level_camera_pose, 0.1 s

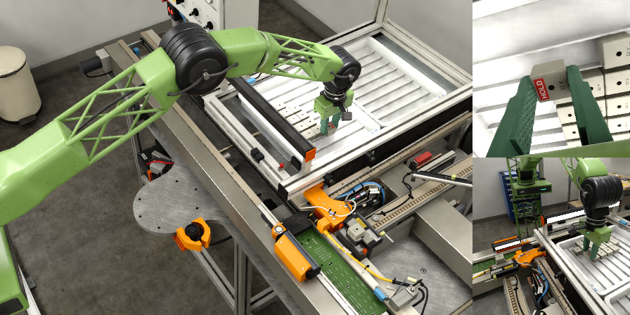R 280 1178 1168, 1 100 0, -83 1 -56, 32. Base. Camera 1380, 0 74 67, 100 0 0
R570794542501600500417501444032 B500500500

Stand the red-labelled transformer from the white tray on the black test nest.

R570786542501600500417501444022
